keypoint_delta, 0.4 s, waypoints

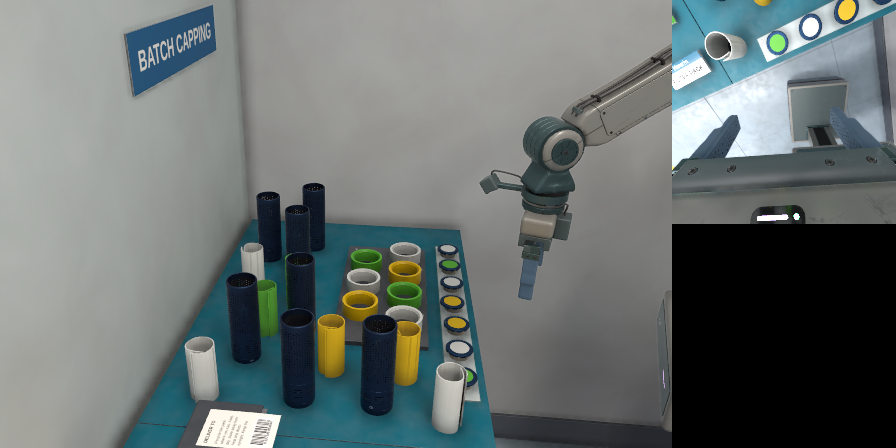R 325 498 858, 0 100 0, 41 0 91, 110. Base. Camera 756, 0 43 90, 100 0 0

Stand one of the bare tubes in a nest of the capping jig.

R500500499 B500500425
